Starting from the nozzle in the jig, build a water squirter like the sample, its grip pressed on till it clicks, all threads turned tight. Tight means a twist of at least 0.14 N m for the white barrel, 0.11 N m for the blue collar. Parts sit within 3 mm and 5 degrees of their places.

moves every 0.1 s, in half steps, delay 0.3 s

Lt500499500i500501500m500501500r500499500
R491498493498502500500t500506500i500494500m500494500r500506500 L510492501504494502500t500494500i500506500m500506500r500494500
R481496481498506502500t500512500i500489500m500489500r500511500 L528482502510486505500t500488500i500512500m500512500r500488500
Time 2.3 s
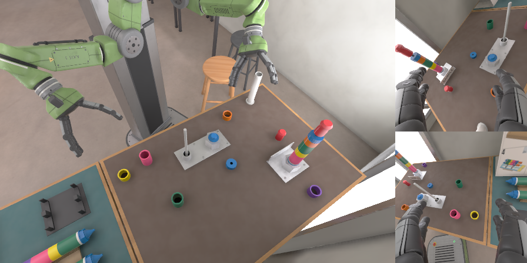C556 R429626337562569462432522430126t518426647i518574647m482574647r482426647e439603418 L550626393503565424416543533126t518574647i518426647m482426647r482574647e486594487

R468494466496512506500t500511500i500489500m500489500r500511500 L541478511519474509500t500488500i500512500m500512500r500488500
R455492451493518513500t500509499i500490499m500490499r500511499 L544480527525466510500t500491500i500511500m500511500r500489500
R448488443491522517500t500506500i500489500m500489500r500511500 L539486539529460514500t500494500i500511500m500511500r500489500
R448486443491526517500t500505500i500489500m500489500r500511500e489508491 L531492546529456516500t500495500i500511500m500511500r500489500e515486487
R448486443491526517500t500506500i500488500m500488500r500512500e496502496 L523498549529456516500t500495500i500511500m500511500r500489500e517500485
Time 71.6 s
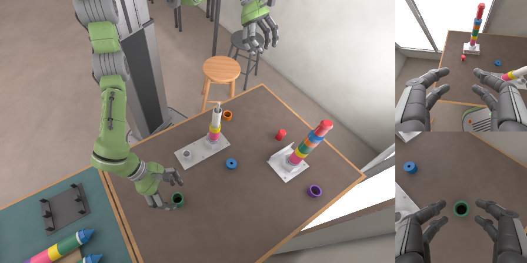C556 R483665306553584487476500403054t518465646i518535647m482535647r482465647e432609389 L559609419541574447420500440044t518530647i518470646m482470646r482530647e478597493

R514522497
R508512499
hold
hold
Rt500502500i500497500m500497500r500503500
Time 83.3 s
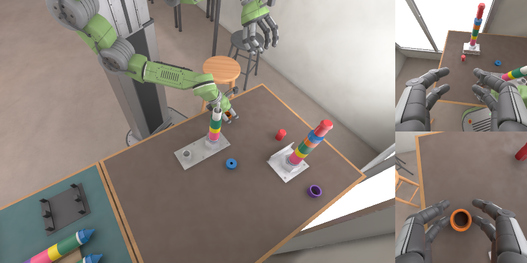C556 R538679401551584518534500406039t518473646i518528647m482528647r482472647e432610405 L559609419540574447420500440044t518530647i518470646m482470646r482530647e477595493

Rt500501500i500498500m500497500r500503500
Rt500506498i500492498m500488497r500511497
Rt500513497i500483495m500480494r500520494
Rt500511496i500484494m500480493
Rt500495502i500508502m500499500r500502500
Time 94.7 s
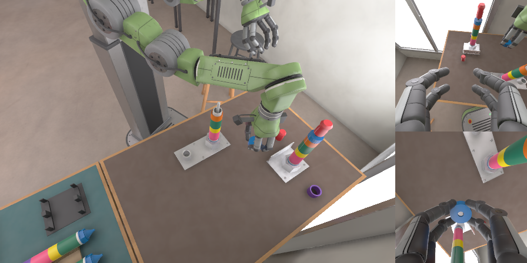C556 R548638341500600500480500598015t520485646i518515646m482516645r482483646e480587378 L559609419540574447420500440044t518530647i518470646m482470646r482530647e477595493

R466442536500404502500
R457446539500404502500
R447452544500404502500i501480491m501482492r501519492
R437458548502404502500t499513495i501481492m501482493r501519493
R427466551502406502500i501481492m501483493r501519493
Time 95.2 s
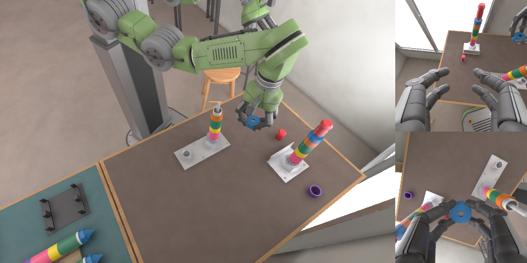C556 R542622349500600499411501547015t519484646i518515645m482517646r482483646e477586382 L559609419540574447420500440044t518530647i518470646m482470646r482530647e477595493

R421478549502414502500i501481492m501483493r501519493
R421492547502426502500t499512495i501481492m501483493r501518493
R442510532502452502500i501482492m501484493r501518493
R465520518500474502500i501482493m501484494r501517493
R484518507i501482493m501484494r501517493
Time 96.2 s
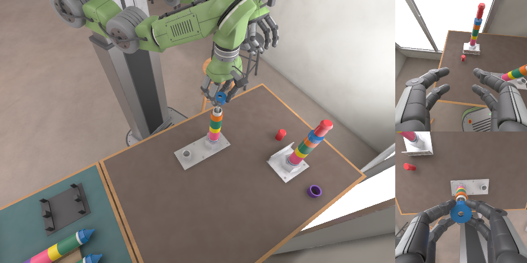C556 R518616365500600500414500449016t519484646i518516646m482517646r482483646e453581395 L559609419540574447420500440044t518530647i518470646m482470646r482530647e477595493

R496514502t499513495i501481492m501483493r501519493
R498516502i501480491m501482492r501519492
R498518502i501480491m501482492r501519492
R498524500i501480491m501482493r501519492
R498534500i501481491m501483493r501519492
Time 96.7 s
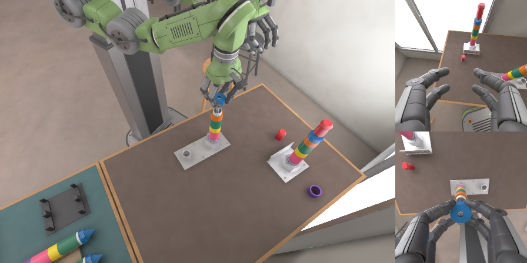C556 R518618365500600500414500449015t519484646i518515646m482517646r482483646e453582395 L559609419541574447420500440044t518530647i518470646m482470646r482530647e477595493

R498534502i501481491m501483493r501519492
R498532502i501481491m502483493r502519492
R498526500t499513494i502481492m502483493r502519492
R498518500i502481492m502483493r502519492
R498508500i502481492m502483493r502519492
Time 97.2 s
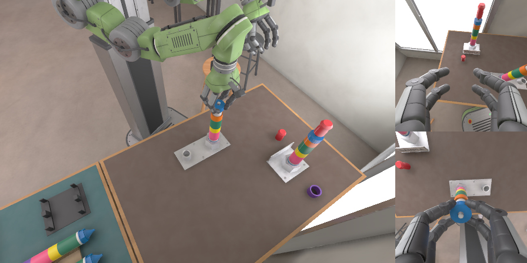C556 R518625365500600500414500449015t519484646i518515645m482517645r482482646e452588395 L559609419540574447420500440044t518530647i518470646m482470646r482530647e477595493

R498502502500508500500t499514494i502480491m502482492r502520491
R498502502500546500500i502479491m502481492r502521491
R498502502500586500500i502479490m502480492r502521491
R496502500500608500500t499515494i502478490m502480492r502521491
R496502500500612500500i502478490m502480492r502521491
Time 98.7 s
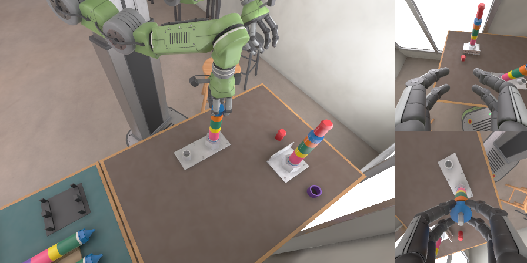C556 R518629365500600500495500600015t519484646i518515645m482517646r482483646e449583397 L559609419540574447420500440044t518530647i518470646m482470646r482530647e477595493

R498502500500612500500i502479490m502480492r502521491e500500500
R498502500502612500500i502479490m502480492r502521491e500500500
R498502502502612500500i502479491m502481492r502520492e500502500
R498502502500612500500i502479491m502481492r502520492e500502500
R498502500500612500500i502479491m502481492r502520492e500502500
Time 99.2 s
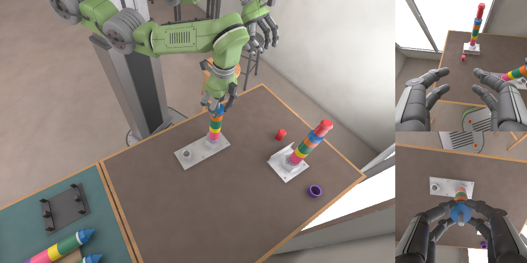C556 R518629365500600500582500557015t519484646i518515645m482517646r482483646e449583397 L559609419540574447420500440044t518530647i518470646m482470646r482530647e477595493

R498502500500612500500i502479490m502481492r502520491e500504500
R498502500500612500500i502479491m502481492r502520492e500502500
R498502502500612500500i502479491m502481492r502520492e500500500
R498502500500612500500i502479491m502481492r502520492e500502500
R498502500500612500500i502479490m502481492r502520491e500502500
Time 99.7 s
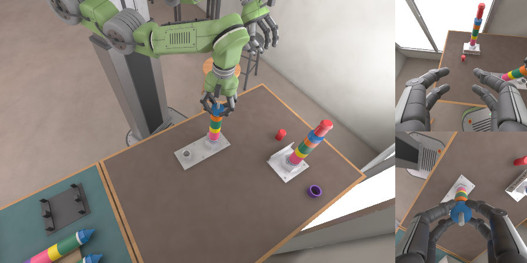C556 R518629365500600500591500459015t519484646i518515645m482517646r482483646e449583397 L559609419541574447420500440044t518530647i518470646m482470646r482530647e477595493

R498502500500612500500i502479490m502481492r502520491e500500500
R498502502500612500500i502479491m502481492r502520492e500500500
R498502502500612500500i502479491m502481492r502520492e500500500
R498502500500604500500t499511496i502484493m502485494r502516494e500502500
R498502500500566500500t500504498i501494498m501495498r501505498
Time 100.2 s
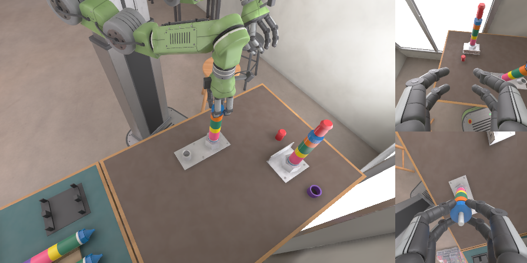C556 R518629365500600500512500401015t519484646i518515645m482517646r482483646e450583397 L559609419540574447420500440044t518530647i518470646m482470646r482530647e477595493

R498502502500526500500t500499500i500501500m500501500r500499500
Rt500499500i500501500m500501500r500499500
Rt500498500i500501500m500501500r500499500
Rt500498500i500502500m500502500r500498500
Rt500494500i500506500m500505500r500495500
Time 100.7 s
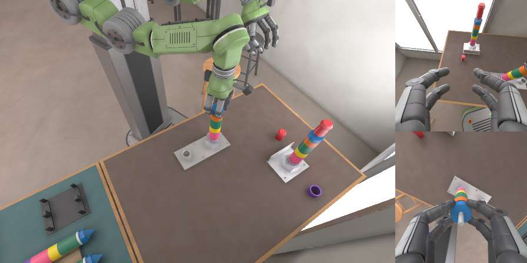C556 R518629365500600500453500412018t519483646i518517646m482519646r482481646e450583397 L559609419541574447420500440044t518530647i518470646m482470646r482530647e477595493

Rt499493500i500507500m500506500r500493500
Rt499495501i500507501m500506501
Ri500503501m500502501r500498501
hold
hold
hold
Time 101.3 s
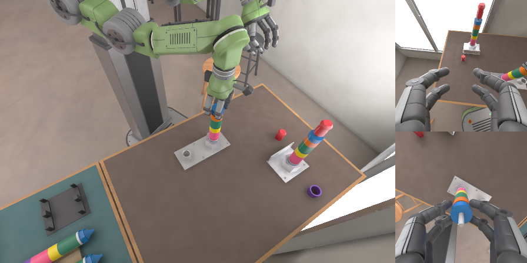C556 R518630365500600500453500412032t518476646i518524646m482525646r482475646e449583397 L559609419540574447420500440044t518530647i518470646m482470646r482530647e477595493

R498498500
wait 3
R498500502500456500500
R498498502500412500500e504520498 Le500498500
R498498502500394500500
R498498500500394500500
R498498500500394500500
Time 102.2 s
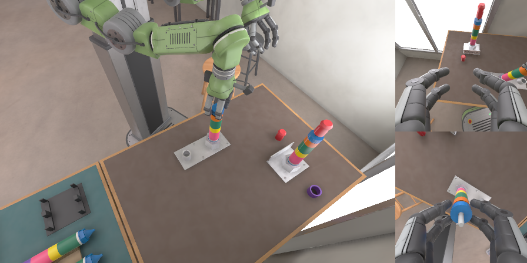C556 R518630365500600500464500407034t518475647i518525647m482525647r482475647e450583397 L559609419540574447420500440044t518530647i518470646m482470646r482530647e477595493

R496500502500394500500e498504500
R496500502500392500500e498496502 Le502506498
R498498502500392500500
R498500500500392500500
R498498500500394500500e500502500
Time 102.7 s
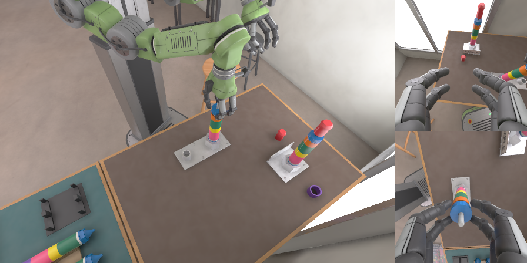C556 R518630365500600500556500417034t518475647i518525647m482525647r482475647e450588396 L559609419540574447420500440044t518530647i518470646m482470646r482530647e477595493

R498498500500394500500
R498498500500394500500e498494500 Le498500500
R496500500500392500500
R496500502500392500500e500500500 Le500502500
R498500502500394500500e500498500 Le500504500
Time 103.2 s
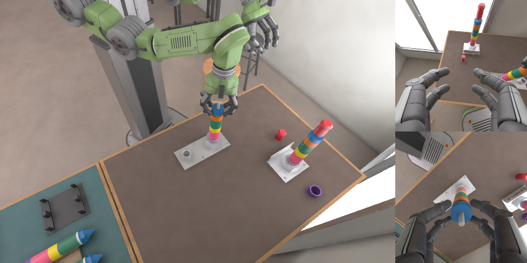C556 R518629365500600500600500501034t518475647i518525647m482525647r482475647e451588396 L559609419540574447420500440044t518530647i518470646m482470646r482530647e477595493

R500498500500394500500
R498498500500394500500
R498498500500392500500
R498498500500392500500
R498498500500394500500
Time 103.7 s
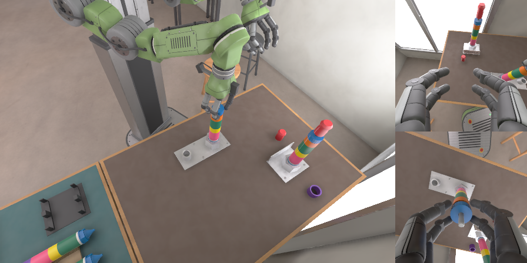C556 R518630365500600500555500584034t518475647i518525647m482525647r482475647e451588396 L559609419541574447420500440044t518530647i518470646m482470646r482530647e477596493

R498498502500394500500
R498500502500394500500
R498500502500394500500
R498498500500394500500
R498498500500392500500
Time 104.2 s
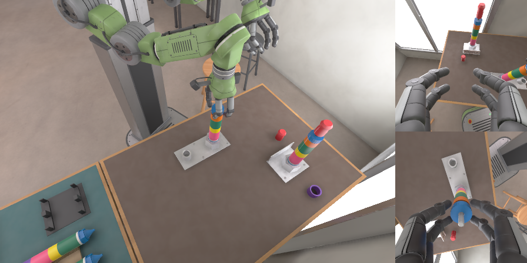C556 R518629365500600500461500592034t518475647i518525647m482525647r482475647e452592396 L559609419540574447420500440044t518530647i518470646m482470646r482530647e477595493

R498498500500394500500
R498498502500394500500
R498498502500400500500t500503500i500497500m500497500r500503500
R498500502500436498500t500505500i500495500m500495500r500506500
Rt500505500i500495500m500495500e490470505
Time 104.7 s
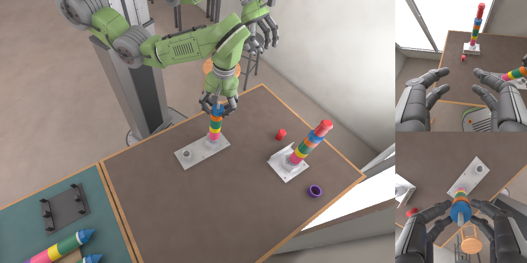C556 R518629365499600500402500519034t518475647i518525647m482525647r482475647e453595395 L559609419540574447420500440044t518530647i518470646m482470646r482530647e477595493

R498498500500496500500t500505500i500495500m500495500r500506500
Rt500502500i500495500m500495500r500505500
Rt500506498i500491497m500491497r500509497
Rt500516493i500477490m500477490r500523490
Rt500524488i500467482m500467482r500533482
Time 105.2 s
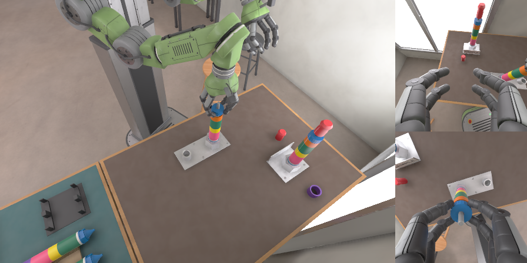C556 R518629365500600500404500471025t518480647i518521647m482521647r482480647e453595395 L559609419540574447420500440044t518530647i518470646m482470646r482530647e477595493

R498498500500508500500t500521490i500471485m500472486r500529485
R498500500500548500500i500472486m500474487r500527486
R498502502500590500500i500472486m500474487r500527486
R498502502500610500500t499520491i500470485m500473486r500528485
R498500500500614500500
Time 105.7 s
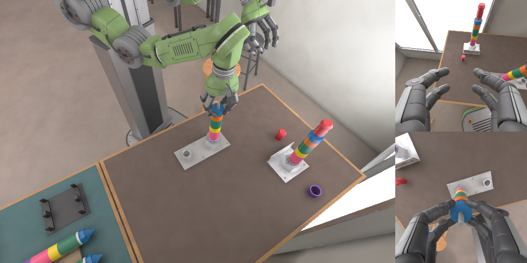C556 R518629365500600500404500473019t519483645i518518645m482516645r482484646e453595395 L559609419540574447420500440044t518530647i518470646m482470646r482530647e477595493

R498500500500614500500
R498500500500614500500
R498500502500614500500
R498500500500614500500
R498500500500612500500
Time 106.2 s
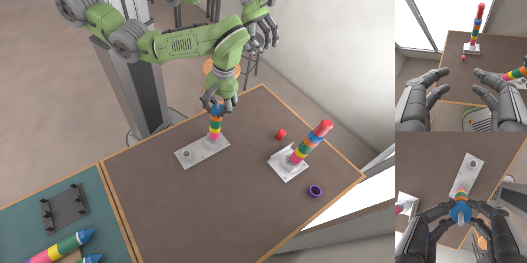C556 R518630365500600500421500562018t519483645i518518645m482516645r482484645e451590396 L559609419540574447420500440044t518530647i518470646m482470646r482530647e477595493

R498500502500614500500
R498500502500614500500e498492502
R498500500500614500500e500502500
R498500500500614500500e500504500
R498500502500614500500e500500500
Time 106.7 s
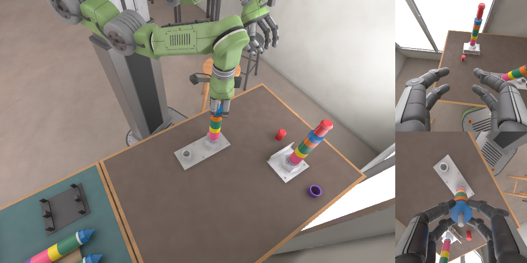C556 R518630365500600500514500599018t519483645i518518645m482516645r482484645e450584397 L559609419540574447420500440044t518530647i518470646m482470646r482530647e477595493

R498500502500614500500e500500500
R498500502500614500500e500500500
R498500500500614500500i501471486m501473487r501528486e500500500
R498500500500614500500e500500500
R498500502500614500500e500502500
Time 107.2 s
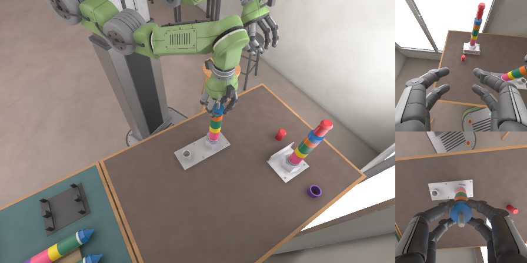C556 R518630365500600500593500538018t519483645i518518645m482516645r482484645e449584397 L559609419540574447420500440044t518530647i518470646m482470646r482530647e477596493

R498500502500614500500e498502500
R498500502500614500500i501471486m501474487r501528486e498500500
R498500500500614500500i501471486m501474487r501528486e498500500
R498500500500614500500i501471486m501474487r501528486e500502500
R498500500500616500500i501471485m501474487r501528485e500502500
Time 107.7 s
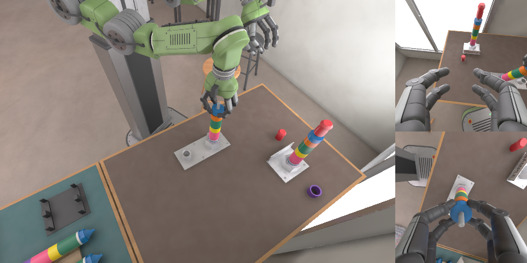C556 R518630365500600500580500439018t519483645i518518645m482516645r482484645e449584397 L559609419540574447420500440044t518530647i518470646m482470646r482530647e477596493

R498500502500614500500i501471485m501474487r501528485e498500500
R498500502500614500500i501471485m502474487r501528485e498500500
R498500502500614500500i502471485m502473487r502528485
R498500500500608500500t499515494i501477490m501479491r501522490e498494500
R498500500500568500500t500505498i500492497m500493497r500508497
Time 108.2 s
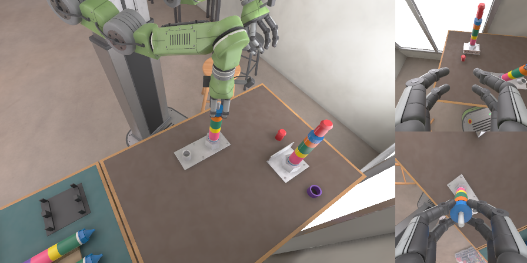C556 R518630365500600500487500401018t519483645i518518645m482516645r482484645e449584397 L559609419540574447420500440044t518530647i518470646m482470646r482530647e477596493

R498500500500526500500t500499500i500501500m500501500r500499500
Rt500499500i500501500m500501500r500499500
Rt500499500i500501500m500501500r500499500
Rt500498500i500501500m500501500r500499500
Rt500497500i500503500m500503500r500497500
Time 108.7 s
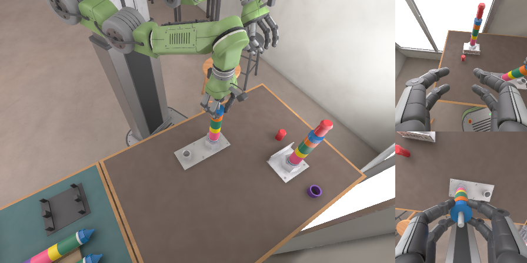C556 R518630365500600500425500434021t520482646i518519646m482517646r482483646e449583397 L559609419540574447420500440044t518530647i518470646m482470646r482530647e478596493

Rt499496500i500503500m500503500r500497500
Ri500503500m500503500r500497500
Rt500500499i500501500m500501500r500499500
Rt500501500m500502500r500498500
Rt500499500r500498500
Rt499498501i500501501m500503501
Rr500498501
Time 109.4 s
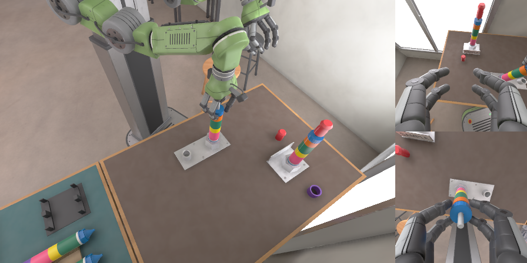C556 R518631365500600500425500434030t519478645i518524646m482522646r482478646e449583397 L559609419540574447420500440044t518530647i518470646m482470646r482530647e478596493

hold
R498500502500492500500
R498498502500454500500
R498498500500412500500
R498498500500392498500
R498500502500388498500
R498498502500386500500
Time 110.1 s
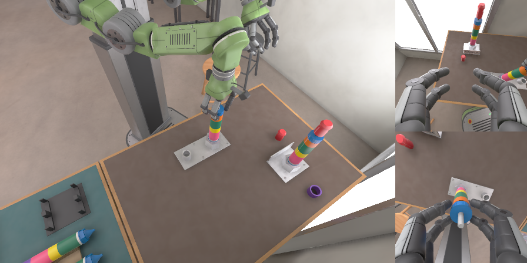C556 R518631365500600500442500419033t518476646i518525647m482524647r482475647e449583397 L559609419540574447420500440044t518530647i518470646m482470646r482530647e478596493

R498498502500386500500
R498498500500386500500
R498500500500386500500
R498498500500386500500e502506500
R498498500500388500500e500500500
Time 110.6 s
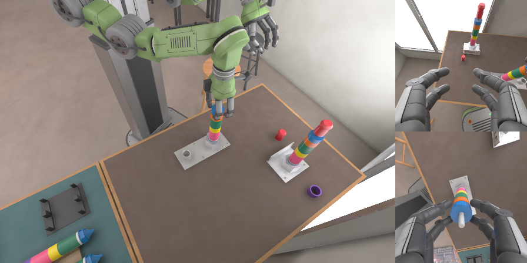C556 R518630365500600500540500408033t518476646i518525647m482524647r482475647e450587396 L559609419540574447420500440044t518530647i518470646m482470646r482530647e478596493

R498498502500386500500e500498500
R498500502500386500500
R498500500500386500500e502502500
R498500500500386500500e498494500 Le500500500
R498498500500388500500
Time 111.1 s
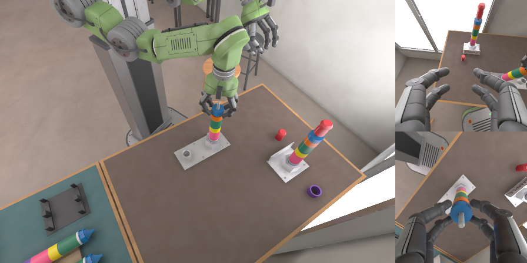C556 R518630365500600500599500488033t518476646i518525647m482524647r482475647e451589396 L559609419540574447420500440044t518530647i518470646m482470646r482530647e477596493

R498498502500386500500e500500500 Le500504500
R498498502500386500500
R498498502500386500500
R498498500500386500500
R498498500500386500500
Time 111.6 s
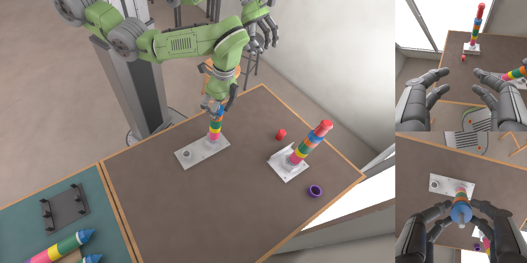C556 R518630365500600500561500579033t518476646i518525647m482524647r482475647e451589396 L559609419541574447420500440044t518530647i518470646m482470646r482530647e477596493

R498498500500386500500
R498500502500388500500
R498498502500388500500
R498498502500386500500
R498498500500386500500
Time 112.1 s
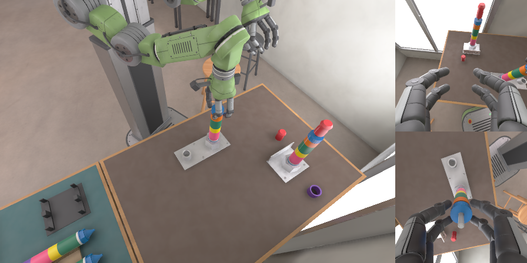C556 R518630365500600500462500592033t518476646i518525647m482524647r482475647e452593396 L559609419540574447420500440044t518530647i518470646m482470646r482530647e478596493

R498500500500386500500
R498498500500386500500
R498498500500394500500t500502500i500497500m500497500r500504500
R498498502500434500500t500504500i500495500m500495500r500506500
R498500502500476500500t500504500i500495500
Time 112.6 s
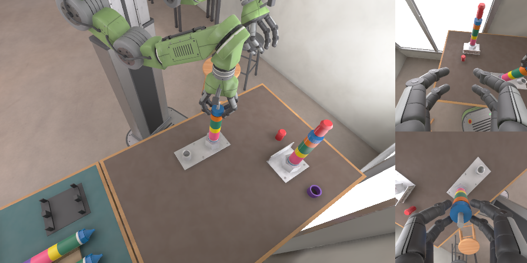C556 R518630365500600500401500514033t518476646i518525647m482524647r482475647e453596395 L559609419540574447420500440044t518530647i518470646m482470646r482530647e478596493

Rt500504501i500495500m500495500r500506500
R498498500t500504501i500495500m500495500
Rt500505498i500491497m500492497r500509497
Rt500516493i500475489m500476490r500525489
Rt500524487i500465480m500466481r500536480
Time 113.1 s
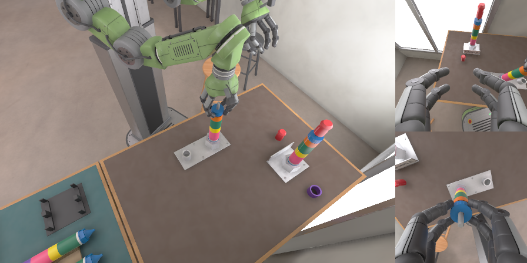C556 R518630365499600500403499474025t518480647i518520647m482520647r482480647e453595395 L559609419540574447420500440044t518530647i518470646m482470646r482530647e478596493

R500498500500506498500t500521490i500469484m500471485r500531484
R498500500500546498500t500519492i500471486m500474487r500528486
R498502502500588500500t499518492
R498502502500610500500
R498500502500614500500i500472486
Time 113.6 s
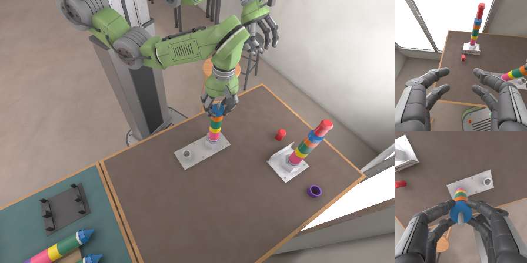C556 R518630365500600500402500479019t519483645i518517646m482515645r482485646e453596395 L559609419540574447420500440044t518530647i518470646m482470646r482530647e478596493

R498500500500614500500
R498500500500614500500
R498500500500614500500
R498500500500614500500
R498500500500614500500
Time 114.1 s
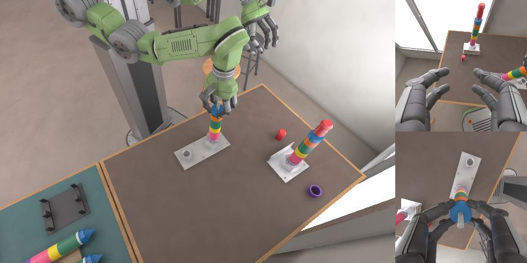C556 R518631365500600500430500571019t519483645i518517646m482515645r482484646e451591396 L559609419540574447420500440044t518530647i518470646m482470646r482530647e478596493

R496500502500614500500
R496500502500614500500
R498500500500614500500e498494500
R498500500500614500500e500502500
R498500500500614500500e500504500
